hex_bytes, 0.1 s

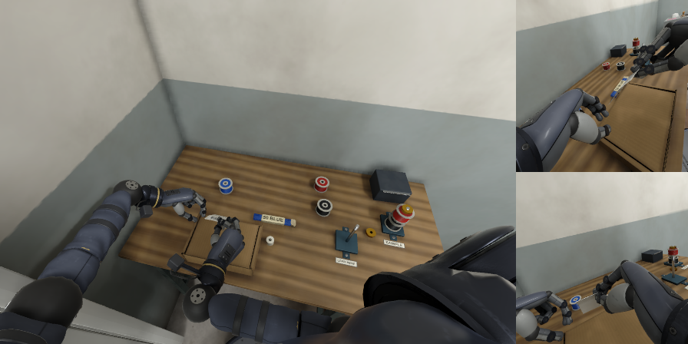R -106 607 318, -29 50 82, 79 -36 49, 0, tips 14 41 123, 24 47 125, 6 54 123, -10 43 56, -22 42 51. L -198 674 378, 37 91 -20, -76 17 -63, 13, tips 15 -33 125, 23 -61 125, 6 -61 125, -9 -40 66, -22 -39 59. Base. Head -24 50. Camera 803, 0 77 64, 100 0 0

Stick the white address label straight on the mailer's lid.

7A07E882D8677E07AAFFF800800800800800800800800800800800800800800800800800800800800800DBC800800800800800800800800800800800800800800800800800800800800
